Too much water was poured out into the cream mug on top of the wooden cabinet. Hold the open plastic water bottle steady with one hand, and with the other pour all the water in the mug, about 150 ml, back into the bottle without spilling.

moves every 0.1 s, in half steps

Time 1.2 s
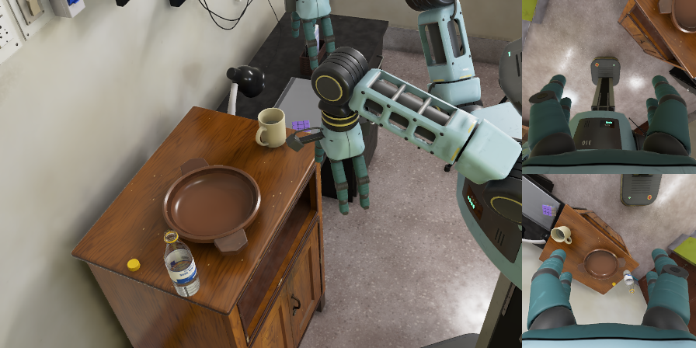C545 R512671509500600500525500403112t519434631i519566631m481566631r481434631e577654527 L518686426500600500475500597112t519566631i519434631m481434631r481566631e579656386

R503498497 L503500497
R503502497 L503502497
R505510497e498512499 L505510497e498512501
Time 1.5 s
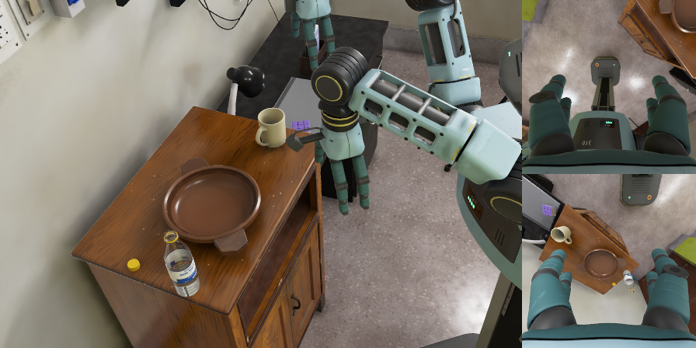C545 R512671509500600500525500403112t519434631i519566631m481566631r481434631e577654527 L518687426500600500475500597112t519566631i519434631m481434631r481566631e579656386

R504522499e498524499 L504522499e498526501
R504536499e498538499 L504536499e497542503
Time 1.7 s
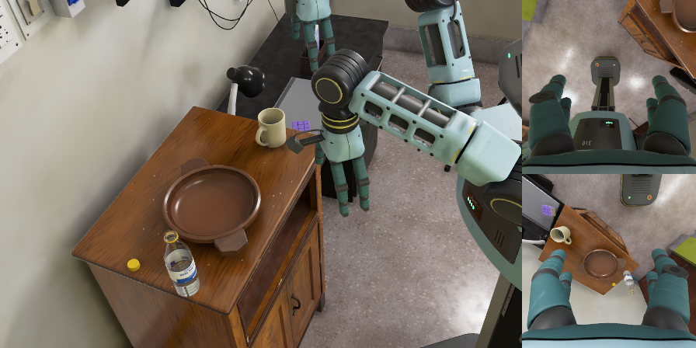C545 R512673509500600500525500403112t519434631i519566631m481566631r481434631e577655527 L518688426500600500475500597112t519566631i519434631m481434631r481566631e580657386

R502548499e498548499 L502548499e498550501
R502560499e501554504 L503562497e501552498
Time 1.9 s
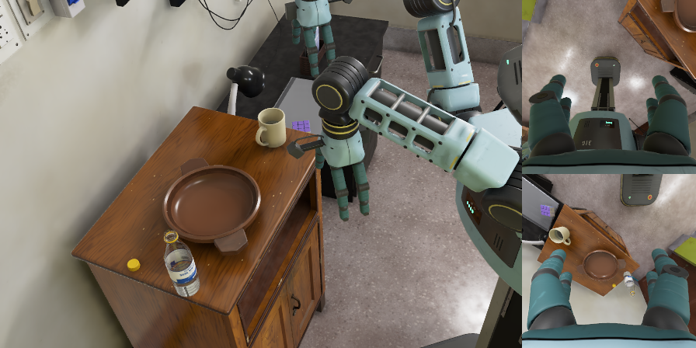C545 R513677509500600500525500403112t519434631i519566631m481566631r481434631e577659527 L518692426500600500475500597112t519566631i519434631m481434631r481566631e579661386

R503562497e501556504 L503564497e501554496
R505560497e501558504 L503562497e501554496
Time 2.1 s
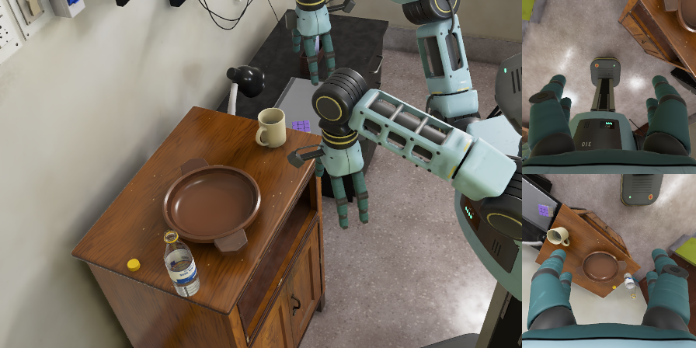C545 R512682509500600500525500403112t519434631i519566631m481566631r481434631e578663527 L518697426500600500475500597112t519566631i519434631m481434631r481566631e580665386

R505556497e499556502 L505558497e498556499
R504552499e498556499 L504552499e498556501
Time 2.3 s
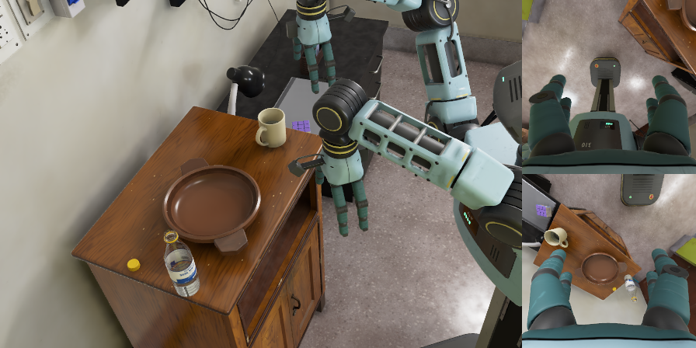C545 R513687509500600500525500403112t519434631i519566631m481566631r481434631e578668528 L518702426500600500475500597112t519566631i519434631m481434631r481566631e580669386

R502552499e498554499 L504552499e498556501
R502550499e496554499 L502550499e497556503
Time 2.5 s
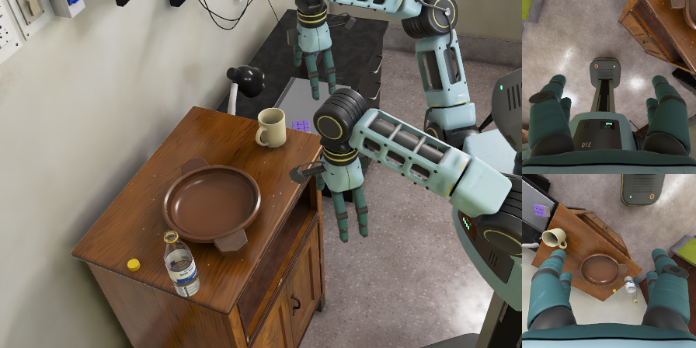C545 R513691509500600500525500403112t519434631i519566631m481566631r481434631e578672528 L518707426500600500475500597112t519566631i519434631m481434631r481566631e580674386

R502552499e498554499 L503552497e498556501
R503554497e498554499 L503554497e498556501
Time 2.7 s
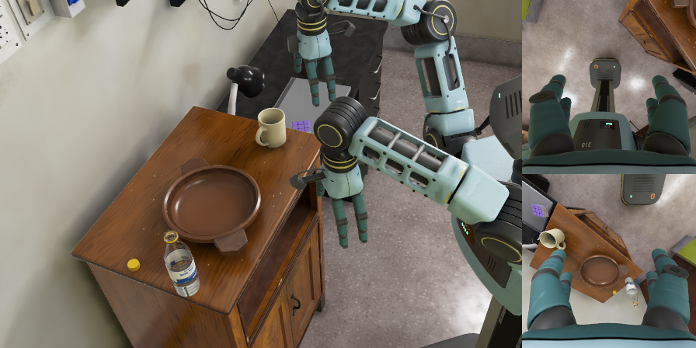C545 R512696509500600500525500403112t519434631i519566631m481566631r481434631e578677528 L518711426500600500475500597112t519566631i519434631m481434631r481566631e580678386

R503552497e498554499 L505552497e498556501
R505552497e498554499 L504552499e499556502
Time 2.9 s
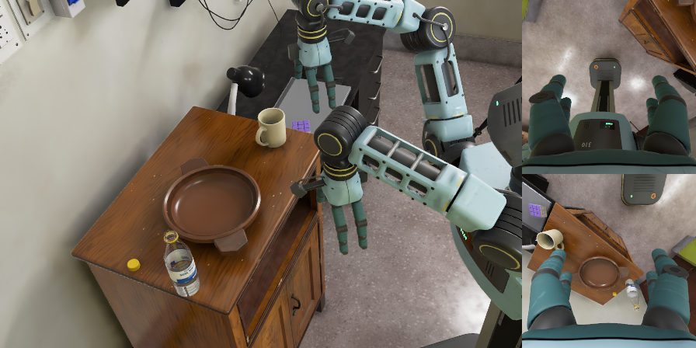C545 R512700509500600500525500403112t519434631i519566631m481566631r481434631e578681528 L518716426500600500475500597112t519566631i519434631m481434631r481566631e580683386

R504550499e498554499 L504552499e499556502
R504550499e498554499 L502552499e498556501
